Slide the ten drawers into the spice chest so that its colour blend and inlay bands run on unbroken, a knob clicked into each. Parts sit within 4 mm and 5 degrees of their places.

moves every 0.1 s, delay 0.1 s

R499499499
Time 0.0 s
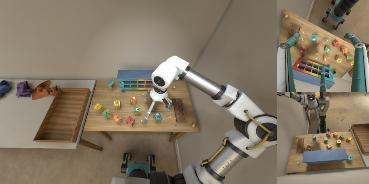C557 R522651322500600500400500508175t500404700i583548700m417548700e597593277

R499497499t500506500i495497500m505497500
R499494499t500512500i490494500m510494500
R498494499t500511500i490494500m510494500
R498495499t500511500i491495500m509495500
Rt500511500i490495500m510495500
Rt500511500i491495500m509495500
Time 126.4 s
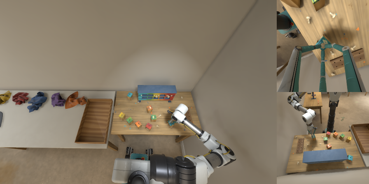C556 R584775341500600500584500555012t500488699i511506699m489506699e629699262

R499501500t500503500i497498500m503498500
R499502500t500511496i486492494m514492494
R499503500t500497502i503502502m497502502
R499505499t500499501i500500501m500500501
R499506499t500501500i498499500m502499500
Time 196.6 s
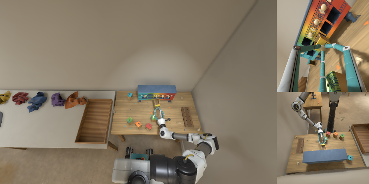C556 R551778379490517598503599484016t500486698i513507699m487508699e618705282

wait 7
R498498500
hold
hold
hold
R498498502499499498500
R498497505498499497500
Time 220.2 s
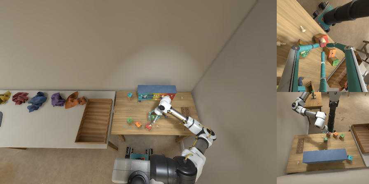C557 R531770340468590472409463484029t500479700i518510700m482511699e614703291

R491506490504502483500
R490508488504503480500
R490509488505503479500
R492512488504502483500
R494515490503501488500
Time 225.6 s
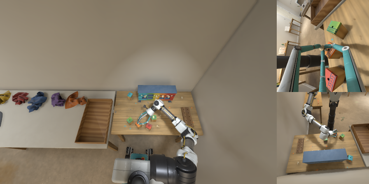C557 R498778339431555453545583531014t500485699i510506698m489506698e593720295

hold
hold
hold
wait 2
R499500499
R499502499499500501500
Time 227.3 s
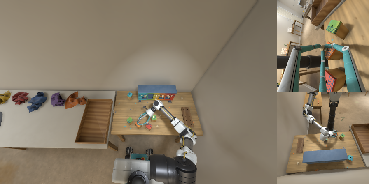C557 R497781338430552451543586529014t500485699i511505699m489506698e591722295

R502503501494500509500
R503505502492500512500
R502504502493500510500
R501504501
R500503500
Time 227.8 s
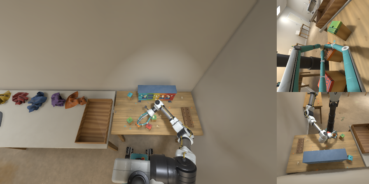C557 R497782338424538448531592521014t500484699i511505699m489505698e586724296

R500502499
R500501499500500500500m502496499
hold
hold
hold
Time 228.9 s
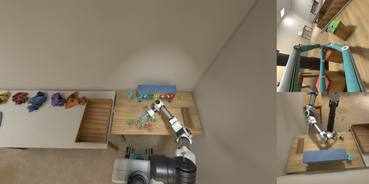C556 R497783339423536447529593520014t500483699i511504698m489504698e585724297

R499499499
hold
hold
hold
R499499499
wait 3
Rt500508497i498497499m501497499
Rt500502499i500499500m500499500
Rt500499500i501500500m499500500
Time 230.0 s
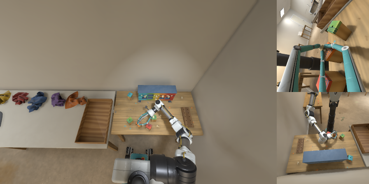C557 R497782338423536447530593520014t500483699i511504698m489504698e585724296

Rt500499500i501501500m499501500
Rt500498500i502501500m498501500
Rt500498500i503501500m498501500
Rt500494500i508504500m494504500
Rt500496500i507505501m494505501
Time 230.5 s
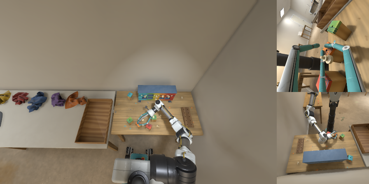C557 R497783338423536447530593520021t500479699i514506699m486506698e585724296

Ri505505501m495504501
Ri503504501m496504501
Ri503505501
Rm497505502
Ri503505501m497505502
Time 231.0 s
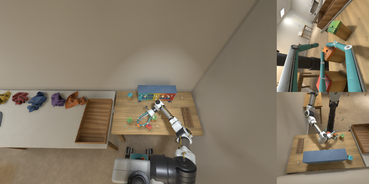C556 R497782339423536447529593520032t500476699i520509699m481509699e585724296

Ri503506501m497506502
R499501498m497506501
R500501498i501506501m497506501
R501500497m497506501
R502499499m497507501
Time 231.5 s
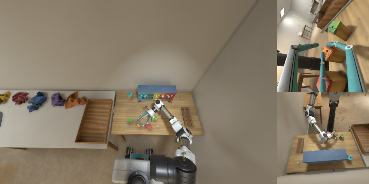C556 R497782339423536447529593520034t500476699i522511700m480510699e585724297

R504498500i500506500
R507496503503499499500
R508493505507498499500i499505500m498506501
R507486505515495497500i498504500
R504479503524491495500i499501500m500503500
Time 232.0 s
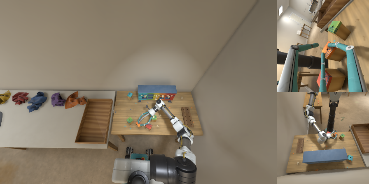C557 R500781340424539448530592525039t500476699i521516700m477515700e587723296

R500473500533486493500i500496500m501499500
R495470496540481491500m502496499
R491472493542476489500m502495499
R489476492542472488500i499499500
R488483492540468486500
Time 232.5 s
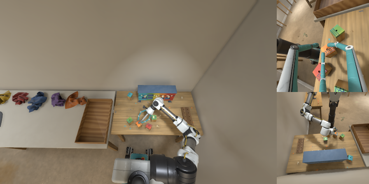C556 R501772340443572460526562574036t500476699i521513700m479513700e596718295

R487490492538466484500i500499500
R487497492534464481500
R487502492531464480500
R488506493526466480500
R490508494520470481500
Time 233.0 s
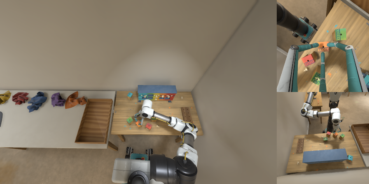C556 R498772339481597486488512599035t500476699i521512700m479512699e592713303

R493507495514478485500
R495505497509486490500
R497503498504493495500
hold
R499500498500499499500
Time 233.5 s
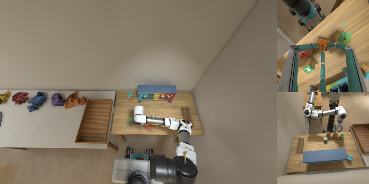C556 R498775339500600500463500593035t500476699i521512700m479512699e584712310

hold
R499499499
hold
hold
R499499499
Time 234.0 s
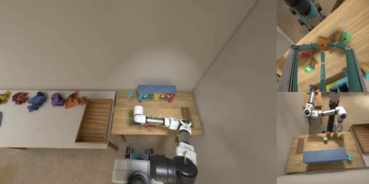C556 R498775338500600500463500593035t500476699i521512700m479512699e584712310

hold
hold
hold
hold
hold
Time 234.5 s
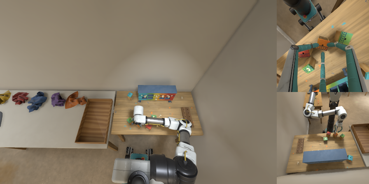C557 R498775338500600500463500593035t500476699i521512700m479512699e584712310

hold
hold
hold
hold
hold
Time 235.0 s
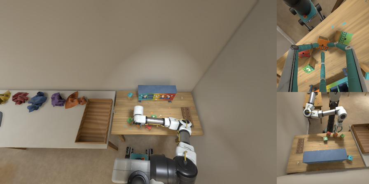C557 R498775338500600500463500593035t500476699i521512700m479512699e584712310

hold
hold
hold
hold
hold
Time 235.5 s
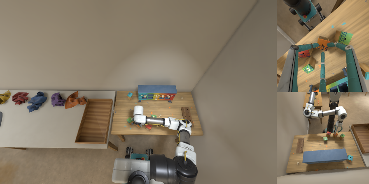C557 R498775338500600500463500593035t500476699i521512700m479512699e584712310

hold
hold
hold
hold
hold
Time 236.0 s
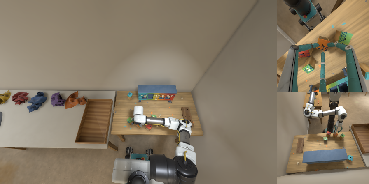C557 R498775338500600500463500593035t500476699i521512700m479512699e584712310

hold
hold
hold
hold
hold
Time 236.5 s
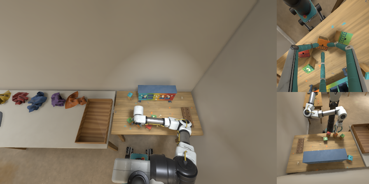C557 R498775338500600500463500593035t500476699i521512700m479512699e584712310

R500499499500499500500i499500500
R504497502498496501500t500502499i497499499m503499499
R511493506495491502500t500506499i492495498m508496498
R523488514489482504500t500501500i499499500m501500500
R536484520484472507500t500504499i495497499m504497499
R548480528481463512500t500499501i503502501m497501501
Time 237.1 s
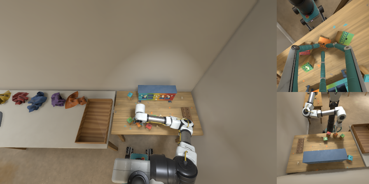C556 R502773340499600494454504589025t500480699i516509698m484510698e587709311

R558479532480457517500m498501501
R563483533484455522500t500498501
R565490533490455525500
R566500531498457527500
R566509529507459528500
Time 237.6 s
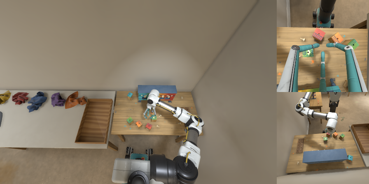C557 R525766351487593465410504544030t500479700i518510699m482511699e599697311

R567520526517461528500
R566529524525463527500
R564538522531465524500e536504458
R558543520535468521500e532506458
R546542516533473516500
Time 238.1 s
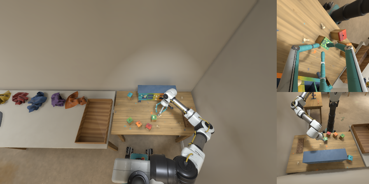C557 R552775364467591474408463485030t500479700i518511699m482511699e612696299

R533537511527480511500
R517526506518487506500
R506517503510493503500
R500508500
hold
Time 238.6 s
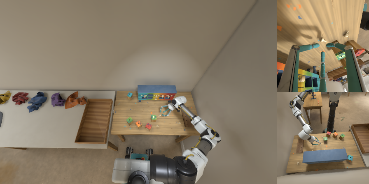C556 R565790370456590495425461447030t500479700i518511699m482511699e618699288

hold
R499499499
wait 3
R498502498
R498506498
R497513496500499499500
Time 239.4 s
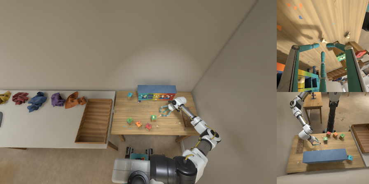C556 R565791370456590496426461446030t500479700i518511699m482511699e618700287

R496518495
R495522494500498500500
R494523495
R493520496
R493517497
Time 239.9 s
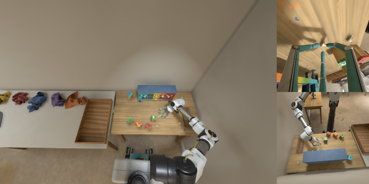C556 R564799369456590495427461444030t500479700i518511699m482511699e615703288

R493512498
R495507499
R497503499501500499500
hold
Rt500497501
